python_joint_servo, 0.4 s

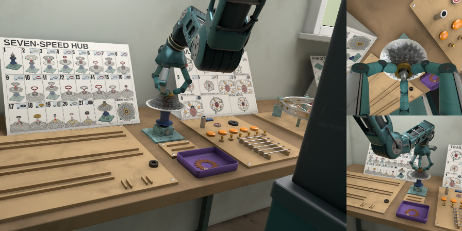R joints 24 29 79 23 -76 144, 562 -165 135, -1 0 -100, -97 -23 1, 34, tips 0 -26 136, 21 12 136, -21 12 136. Torso joints 776. Base. Camera -198 317 367, 79 -53 -32, -52 -84 11
arm.servo_j([0.413, 0.499, 1.387, 0.407, -1.326, 2.519])
arm.gripper.move(0.034)
arm.move_thumb(0.000, -0.026, 0.136)
arm.move_index(0.021, 0.012, 0.136)
arm.move_middle(-0.021, 0.012, 0.136)
torso.move(0.776)
base.move(0.000, 0.000, 0.000)

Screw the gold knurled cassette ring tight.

arm.servo_j([0.377, 0.464, 1.439, 0.244, -1.246, 2.781])
arm.gripper.move(0.037)
arm.move_thumb(0.000, -0.029, 0.136)
arm.move_index(0.022, 0.013, 0.136)
arm.move_middle(-0.022, 0.013, 0.136)
